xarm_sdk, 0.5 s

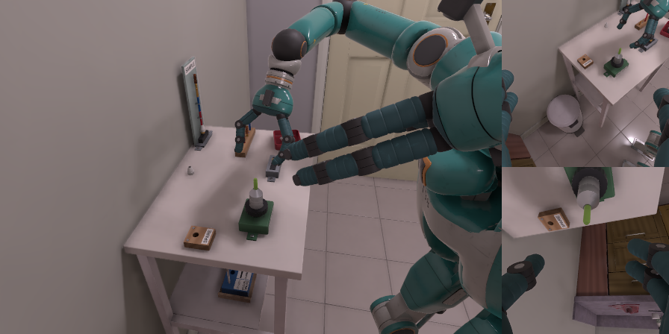R 428 -239 198, 37 39 -84, -82 57 -9, 78, tips 0 -48 145, 12 47 146, -12 47 146. L 383 106 424, 43 -67 -61, -87 -48 -10, 126, tips 0 75 145, 12 -74 147, -12 -74 147. Base. Camera 518 350 584, -10 -81 -58, -99 15 -4
right.set_servo_cartesian([428.5, -238.9, 197.7, -174.1, 32.1, -122.0])
right.set_gripper_position(525)
right.move_thumb(0.0, -48.1, 145.2)
right.move_index(11.5, 47.0, 146.4)
right.move_middle(-11.5, 46.7, 146.2)
left.set_servo_cartesian([382.7, 105.5, 423.8, -170.8, -52.1, -68.5])
left.set_gripper_position(850)
left.move_thumb(0.0, 75.1, 145.4)
left.move_index(11.5, -74.1, 146.5)
left.move_middle(-11.5, -74.1, 146.5)
base.move(0.0, 0.0, 0.0)

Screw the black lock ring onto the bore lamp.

right.set_servo_cartesian([428.0, -239.7, 199.7, -173.1, 34.1, -120.8])
right.set_gripper_position(528)
right.move_thumb(0.0, -48.4, 145.2)
right.move_index(11.5, 46.8, 146.3)
right.move_middle(-11.5, 47.1, 146.2)
left.set_servo_cartesian([382.9, 105.4, 423.7, -170.7, -52.0, -68.5])
